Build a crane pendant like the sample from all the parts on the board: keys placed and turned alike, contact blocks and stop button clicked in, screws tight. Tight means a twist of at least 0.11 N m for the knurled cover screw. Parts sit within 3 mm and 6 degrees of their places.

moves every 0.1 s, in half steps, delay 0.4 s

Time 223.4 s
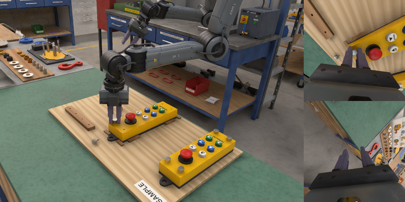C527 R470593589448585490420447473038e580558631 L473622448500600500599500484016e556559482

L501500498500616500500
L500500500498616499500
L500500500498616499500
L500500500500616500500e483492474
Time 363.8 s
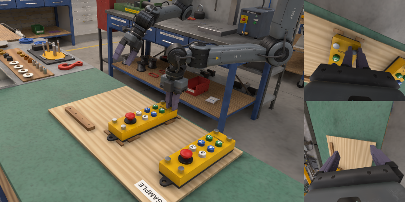C527 R468600543454585474548549573094e544550632 L525622477500600499573500431017e615561485

L501500498500596500500
L501500498498576499500
L498500499498552499500
L501500498500530500500
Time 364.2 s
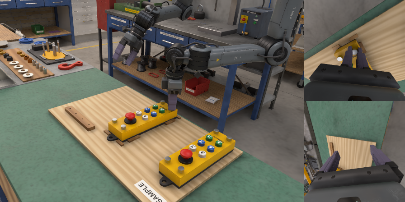C527 R468600543454585474548549573094e544550632 L525622477500600500492500400017e613561486

hold
hold
L499500497498500499510
hold
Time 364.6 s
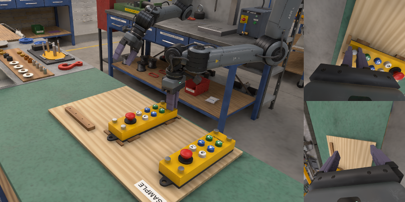C527 R468600543454585474548549573094e544550632 L525622477500600500438500422017e610561485

L501500498500500500500
hold
hold
hold
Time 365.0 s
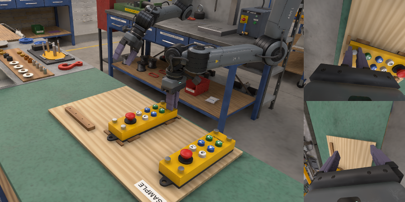C527 R468600543454585474548549573094e544550632 L525622477500600500434500425016e610561485

L497498501
L497482501
L497468505500498500500
L480472526500484500500
